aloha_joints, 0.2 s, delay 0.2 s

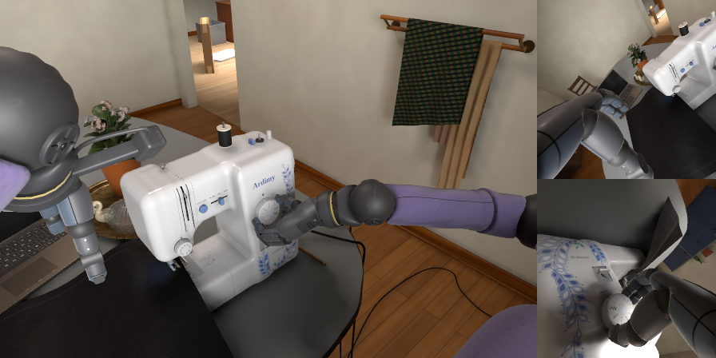R joints 77 52 -64 111 44 -38 -78, 666 -192 186, 100 0 -8, -4 86 -50, 47, tips 16 10 106, 26 73 106, 7 73 106. L joints 131 33 -78 96 83 -98 62, 559 145 385, 0 0 -100, -100 0 0, 83, tips 17 11 104, 26 -92 107, 7 -92 107. Torso joints 204. Camera 204 178 643, 66 -52 -54, -64 -77 -3
[2.283, 0.574, -1.361, 1.674, 1.446, -1.705, 1.078, 1.00, 0.017, 0.011, 0.104, 0.026, -0.092, 0.107, 0.007, -0.092, 0.107, 1.349, 0.902, -1.118, 1.941, 0.776, -0.661, -1.353, 0.57, 0.016, 0.010, 0.106, 0.026, 0.073, 0.106, 0.007, 0.073, 0.106, 0.204]

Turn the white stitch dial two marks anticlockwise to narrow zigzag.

[2.283, 0.574, -1.361, 1.675, 1.446, -1.705, 1.078, 1.00, 0.017, 0.011, 0.104, 0.026, -0.092, 0.107, 0.007, -0.092, 0.107, 1.424, 0.885, -1.174, 1.941, 0.801, -0.773, -1.445, 0.38, 0.020, 0.049, 0.093, 0.026, 0.042, 0.096, 0.007, 0.054, 0.102, 0.204]
